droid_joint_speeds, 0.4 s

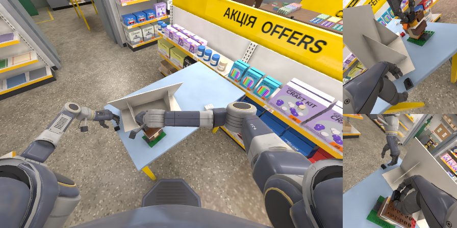R joints 3 61 -95 85 32 -56 51, 424 150 907, 1 1 -100, 71 70 2, 13, tips 16 31 124, 22 71 126, 5 48 118, -10 43 56, -22 42 51. L joints 68 55 -86 53 98 -65 -86, 485 375 823, 0 0 -100, -49 87 0, 46, tips 15 -16 124, 23 -78 125, 6 -77 125, -10 -40 66, -21 -39 60. Torso joints 664. Base. Head 0 56. Camera 103 1 1513, 56 0 -83, 0 -100 0

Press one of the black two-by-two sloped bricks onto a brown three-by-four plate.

[-0.02, 0.01, -0.02, -0.04, 0.03, 0.02, 0.01, 1.00, -0.011, 0.007, -0.007, 0.003, 0.015, 0.011, 0.000, 0.000, 0.000, 0.000, 0.000, 0.000, 0.000, 0.000, 0.000, -0.01, 0.00, 0.01, -0.02, 0.01, 0.00, -0.01, 0.52, 0.000, 0.000, 0.000, 0.000, 0.000, 0.000, 0.000, 0.000, 0.000, 0.000, 0.000, 0.000, 0.000, 0.000, 0.000, -0.001, 0.000, 0.000, 0.000, 0.00, 0.00]
